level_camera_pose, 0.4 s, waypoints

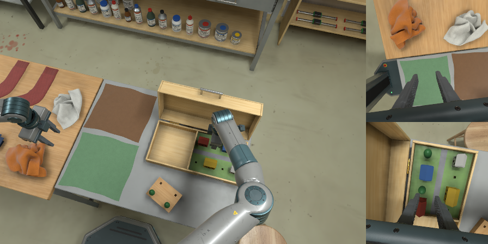R 152 1146 398, 1 100 0, -25 0 -97, 41. L -538 1011 373, 0 100 0, 24 0 97, 49. Base. Camera 1265, 0 92 40, 100 0 0
R538787350501600500475500403041 L365753343500600500524500597049 B500500500

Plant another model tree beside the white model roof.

R511784317500600500475500403041
